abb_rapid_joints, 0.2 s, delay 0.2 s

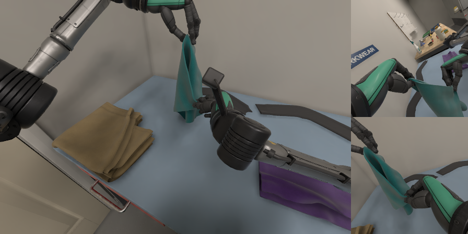R joints 68 37 -66 135 4 -90 134, 516 -4 977, 59 62 -53, 76 -64 10, 0, tips 16 40 125, 22 51 126, 4 49 126, -13 47 122, -28 49 109. L joints 102 26 -55 60 124 -79 -52, 604 30 1130, 3 -48 -88, 0 88 -48, 0, tips 18 -38 125, 21 -52 126, 8 -49 125, -12 -47 122, -28 -49 109. Torso joints 174. Base. Head 8 30. Camera 184 13 1223, 73 12 -67, 14 -99 -3
T_ROB_R: MoveAbsJ [68.2,37.0,-65.7,135.0,4.1,-90.5,133.7], vmax, fine, tool0;
T_ROB_R: g_MoveTo 0.0;
T_ROB_R: Set_thumb [16.0,39.8,125.3];
T_ROB_R: Set_index [21.6,51.1,125.9];
T_ROB_R: Set_middle [4.2,48.6,126.2];
T_ROB_R: Set_ring [-12.7,46.8,121.7];
T_ROB_R: Set_little [-27.8,48.9,109.2];
T_ROB_L: MoveAbsJ [102.0,26.5,-55.0,60.3,124.0,-78.8,-51.6], vmax, fine, tool0;
T_ROB_L: g_MoveTo 0.0;
T_ROB_L: Set_thumb [17.7,-38.5,124.6];
T_ROB_L: Set_index [21.4,-52.3,126.2];
T_ROB_L: Set_middle [8.0,-49.3,125.0];
T_ROB_L: Set_ring [-12.3,-46.5,121.8];
T_ROB_L: Set_little [-27.6,-48.9,109.3];
Set_torso [174.0];
Set_base [0.0,0.0,0.0];
Set_head [8.0,30.0];

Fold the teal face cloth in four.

T_ROB_R: MoveAbsJ [71.9,43.8,-61.1,138.9,14.4,-91.5,122.7], vmax, fine, tool0;
T_ROB_R: g_MoveTo 0.4;
T_ROB_R: Set_thumb [21.2,85.4,97.0];
T_ROB_R: Set_index [18.0,25.1,112.2];
T_ROB_R: Set_middle [5.1,35.5,118.6];
T_ROB_R: Set_ring [-12.7,46.7,121.7];
T_ROB_R: Set_little [-27.7,48.8,109.2];
T_ROB_L: MoveAbsJ [101.7,31.5,-56.5,70.2,118.6,-71.0,-42.8], vmax, fine, tool0;
T_ROB_L: Set_thumb [21.2,-82.6,97.6];
T_ROB_L: Set_index [18.1,-23.6,111.3];
T_ROB_L: Set_middle [4.8,-38.5,118.8];
T_ROB_L: Set_little [-27.7,-49.2,109.2];
